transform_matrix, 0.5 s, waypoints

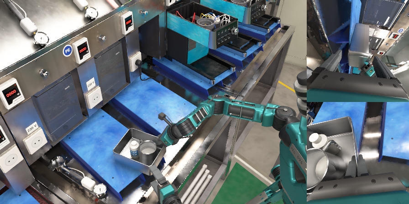R 610 -285 896, 53 -40 -75, -60 -80 0, 7. L 652 -103 893, 32 -95 -3, 1 -3 100, 94. Camera 731 574 1893, -10 -75 -66, -99 16 -4
right matrix: 0.600 -0.597 0.533 0.610 -0.446 -0.802 -0.397 -0.285 0.664 0.000 -0.747 0.896; gripper: 0.007
left matrix: 0.946 0.009 0.325 0.652 0.325 -0.032 -0.945 -0.103 0.002 0.999 -0.033 0.893; gripper: 0.094

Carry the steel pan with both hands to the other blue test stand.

right matrix: 0.594 -0.604 0.532 0.610 -0.449 -0.797 -0.404 -0.285 0.668 0.001 -0.745 0.896; gripper: 0.000
left matrix: 0.945 0.008 0.326 0.662 0.326 -0.032 -0.945 -0.138 0.002 0.999 -0.033 0.893
